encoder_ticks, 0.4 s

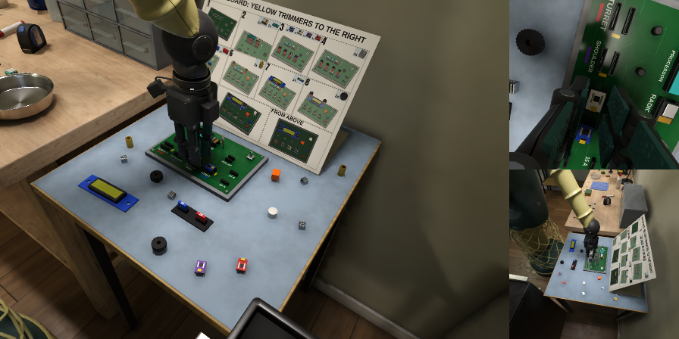R joints 139 -9 1 106 11 -34 69, 725 -142 52, -1 0 -100, 95 31 -1, 21. Torso joints 555. Base. Camera 474 -584 494, 50 52 -70, 77 -63 9
3629,1943,2062,3252,2179,1664,2837,21,555,0,0,2048

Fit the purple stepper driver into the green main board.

3660,2046,2078,3315,2009,1696,2566,21,555,0,0,2048
